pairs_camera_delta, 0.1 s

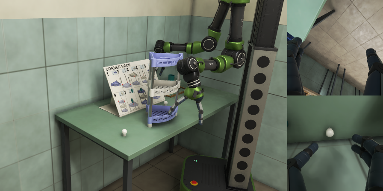R 102 -160 2095, -25 89 39, -62 17 -77, 69, tips 0 -44 145, 12 42 147, -12 42 146. L 193 99 1271, -32 94 14, 95 32 -2, 126, tips 0 75 145, 12 -74 147, -12 -74 147. Base. Camera 660, 5 -94 -34

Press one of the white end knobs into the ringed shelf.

R: position x=-6 y=+20 z=+25 rotation rx=+2.3 ry=-2.6 rz=-5.6 grip=+1 thumb thumb_x=+0 thumb_y=+0 thumb_z=+0 index index_x=+0 index_y=+0 index_z=+0 middle middle_x=+0 middle_y=+1 middle_z=+0 | L: position x=+0 y=+0 z=+0 rotation rx=+0.1 ry=+0.0 rz=-0.1
